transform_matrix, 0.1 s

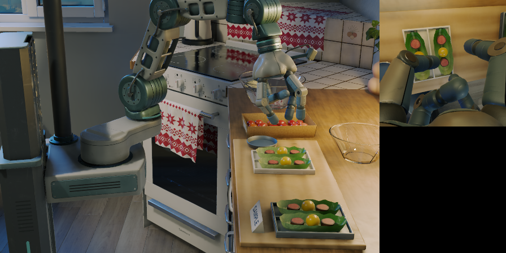R 490 -257 146, 14 -29 -95, -90 -44 0, 29, tips 0 -20 157, 58 0 157, 0 28 158, 23 0 98. Base. Camera 14 -1456 566, 19 92 -33, 98 -20 0
matrix: 0.416 -0.899 0.141 0.490 -0.849 -0.439 -0.294 -0.257 0.326 0.003 -0.945 0.146; gripper: 0.029; thumb: 0.000 -0.020 0.157; index: 0.058 0.000 0.157; middle: 0.000 0.028 0.158; ring: 0.023 0.000 0.098
base: 0.000 0.000 0.000

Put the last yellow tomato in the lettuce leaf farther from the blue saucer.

matrix: 0.461 -0.874 0.152 0.483 -0.830 -0.485 -0.275 -0.224 0.315 0.000 -0.949 0.179
